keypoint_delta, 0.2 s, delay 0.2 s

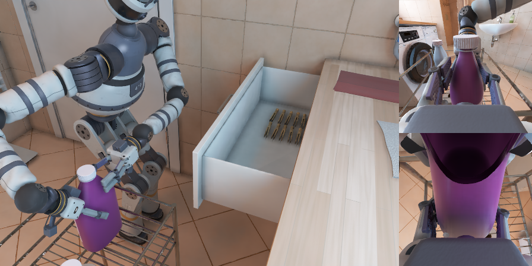R -316 724 637, 30 78 54, 87 0 -49, 81. L -294 640 674, -44 7 -90, -90 2 44, 59. Camera 739, 0 58 82, 100 0 0

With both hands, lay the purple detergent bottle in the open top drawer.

R509483494508501495493501503 L509484494507498496491498504
